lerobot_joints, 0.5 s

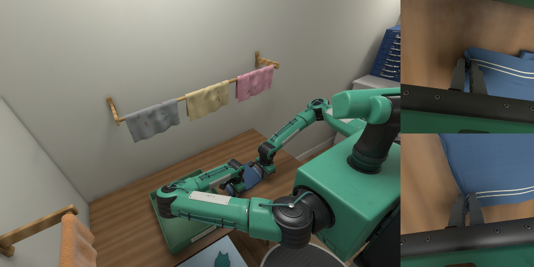R joints 83 23 -107 113 75 -74 4, 453 -34 793, 1 0 -100, 100 -3 1, 8. L joints 83 44 -108 121 72 -73 -11, 450 169 793, 1 0 -100, 100 -3 1, 8. Torso joints 598. Base. Camera -103 559 1730, 74 -32 -60, -48 -87 -13
{"right_j1.pos": 83.3, "right_j2.pos": 23.3, "right_j3.pos": -107.4, "right_j4.pos": 112.6, "right_j5.pos": 75.3, "right_j6.pos": -74.0, "right_j7.pos": 4.0, "right_grip.pos": 7, "left_j1.pos": 82.6, "left_j2.pos": 44.0, "left_j3.pos": -107.7, "left_j4.pos": 121.2, "left_j5.pos": 72.1, "left_j6.pos": -73.2, "left_j7.pos": -10.8, "left_grip.pos": 8, "t1.pos": 598.2, "forward.pos": 0.0, "left.pos": 0.0, "turn_left.pos": 0.0}

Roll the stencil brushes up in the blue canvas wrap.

{"right_j1.pos": 83.2, "right_j2.pos": 23.3, "right_j3.pos": -107.4, "right_j4.pos": 112.3, "right_j5.pos": 75.5, "right_j6.pos": -73.9, "right_j7.pos": 3.7, "right_grip.pos": 0, "left_j1.pos": 82.4, "left_j2.pos": 44.1, "left_j3.pos": -107.8, "left_j4.pos": 121.2, "left_j5.pos": 71.9, "left_j6.pos": -73.0, "left_j7.pos": -10.8, "left_grip.pos": 0, "t1.pos": 597.9, "forward.pos": 0.0, "left.pos": 0.0, "turn_left.pos": 0.0}
